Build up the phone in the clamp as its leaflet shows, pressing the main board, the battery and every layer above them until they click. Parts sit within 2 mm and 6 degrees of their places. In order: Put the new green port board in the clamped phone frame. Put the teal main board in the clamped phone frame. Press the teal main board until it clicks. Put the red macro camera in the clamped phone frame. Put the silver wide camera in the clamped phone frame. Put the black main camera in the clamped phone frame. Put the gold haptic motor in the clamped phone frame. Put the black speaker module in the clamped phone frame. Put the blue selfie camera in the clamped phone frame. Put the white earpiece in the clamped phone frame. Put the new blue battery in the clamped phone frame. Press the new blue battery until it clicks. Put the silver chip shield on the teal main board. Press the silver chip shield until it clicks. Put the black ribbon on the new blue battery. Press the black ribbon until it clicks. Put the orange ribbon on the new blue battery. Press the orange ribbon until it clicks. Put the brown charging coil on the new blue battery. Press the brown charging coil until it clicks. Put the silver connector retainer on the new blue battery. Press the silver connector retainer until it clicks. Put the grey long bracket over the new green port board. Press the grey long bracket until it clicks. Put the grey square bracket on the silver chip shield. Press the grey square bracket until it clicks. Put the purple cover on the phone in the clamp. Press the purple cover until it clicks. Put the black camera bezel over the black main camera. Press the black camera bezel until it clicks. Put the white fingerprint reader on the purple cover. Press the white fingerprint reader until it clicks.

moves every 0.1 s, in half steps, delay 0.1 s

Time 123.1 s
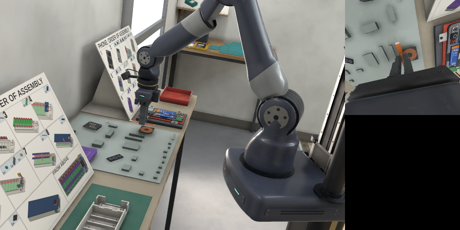C523 R495634555500600499519501598010e547514527

R545498595
R545498595
R546500594
R545500592
R540504589
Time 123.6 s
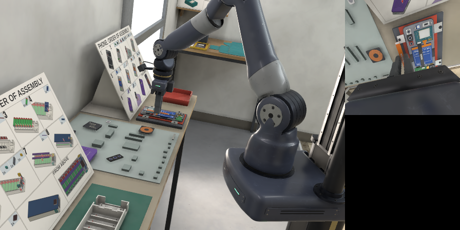C523 R507634580500600499519501598010e552517539

R535508578
R525518551
R512526525
R506520508
hold
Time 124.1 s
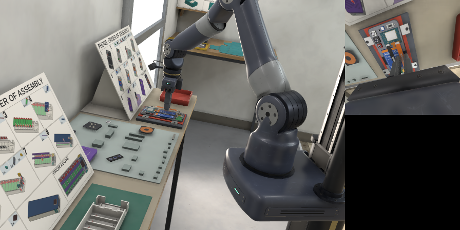C523 R514639595500600499519501598010e552521547

hold
hold
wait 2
R499498498
R498498497
hold
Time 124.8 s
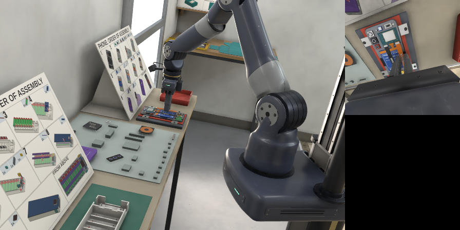C523 R514639595500600499519501598010e552521547

hold
R502500499
hold
R502500499
R502500499
R502502499
R502502499
R502502499
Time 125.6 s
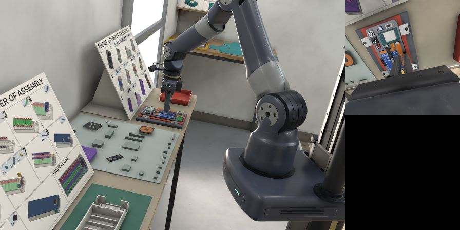C523 R514639595500600499519501598010e552521547

R502502499
R500502500
hold
hold
R501500497
hold
R502500499500500500505
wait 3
